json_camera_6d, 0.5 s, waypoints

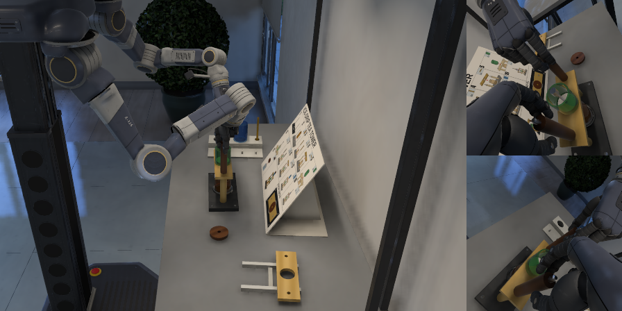R -30 -26 1466, -2 87 49, -27 -47 84, 24, tips 15 28 124, 24 67 125, 6 67 125, -10 41 61, -22 40 55. L -37 -98 1594, -3 86 51, -41 -47 78, 24, tips 13 -27 124, 25 -66 125, 7 -67 125, -10 -43 56, -22 -42 51. Base. Camera 939, 2 -86 -50
{"right": {"position": [-0.030, -0.026, 1.466], "rotation": [-0.962, 0.120, -0.246, -0.273, -0.473, 0.838], "gripper": 0.024, "thumb": [0.015, 0.028, 0.124], "index": [0.024, 0.067, 0.125], "middle": [0.006, 0.067, 0.125], "ring": [-0.010, 0.041, 0.061], "little": [-0.022, 0.040, 0.055]}, "left": {"position": [-0.037, -0.098, 1.594], "rotation": [-0.911, 0.187, -0.368, -0.412, -0.470, 0.780], "gripper": 0.024, "thumb": [0.013, -0.027, 0.124], "index": [0.025, -0.066, 0.125], "middle": [0.007, -0.067, 0.125], "ring": [-0.010, -0.043, 0.056], "little": [-0.022, -0.042, 0.051]}, "base": [0.000, 0.000, 0.000]}

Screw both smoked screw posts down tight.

{"right": {"position": [-0.029, -0.028, 1.468], "rotation": [-0.244, 0.481, -0.842, -0.970, -0.132, 0.205], "gripper": 0.024, "thumb": [0.015, 0.027, 0.124], "index": [0.024, 0.067, 0.126], "middle": [0.006, 0.068, 0.125], "ring": [-0.010, 0.040, 0.064], "little": [-0.022, 0.040, 0.058]}, "left": {"position": [-0.038, -0.097, 1.591], "rotation": [-0.117, 0.494, -0.862, -0.993, -0.077, 0.090], "gripper": 0.023, "thumb": [0.014, -0.027, 0.124], "index": [0.024, -0.067, 0.125], "middle": [0.007, -0.067, 0.125], "ring": [-0.010, -0.042, 0.060], "little": [-0.021, -0.040, 0.054]}, "base": [0.000, 0.000, 0.000]}
